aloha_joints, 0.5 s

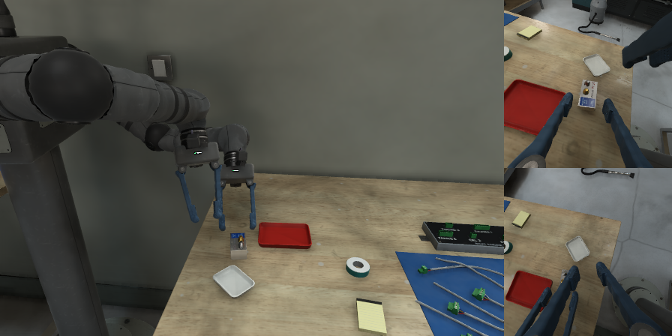R joints 98 33 -111 110 -146 121 109, 506 -242 134, 14 -48 -87, -96 -27 0, 35. L joints 45 -3 -40 68 -146 89 -76, 579 -170 56, 1 -71 -71, -100 -1 0, 62. Camera 573 -866 528, 6 91 -41, 100 -6 0
[0.781, -0.047, -0.699, 1.190, -2.548, 1.556, -1.328, 0.50, 1.719, 0.584, -1.944, 1.918, -2.542, 2.120, 1.898, 0.28]

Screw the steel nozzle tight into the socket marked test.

[0.797, -0.036, -0.628, 1.298, -2.632, 1.716, -1.330, 0.50, 1.719, 0.584, -1.944, 1.918, -2.542, 2.120, 1.899, 0.28]
